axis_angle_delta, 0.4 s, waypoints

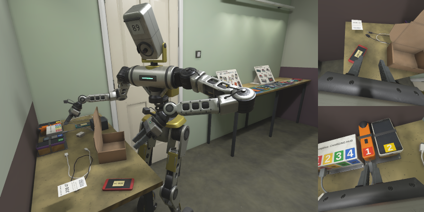R 265 -652 57, 59 -29 -75, -44 -90 0, 11. L 383 119 154, 54 -54 -64, -71 -71 0, 46. Base. Camera 892 573 523, -80 -52 -29, -53 85 -3

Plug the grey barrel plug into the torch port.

right position: 0.8 -0.4 0.0; rotation: -0.55 -0.83 0.09 0.7; gripper: 0.0
left position: 0.0 0.0 0.0
base: 0.0 0.0 0.0
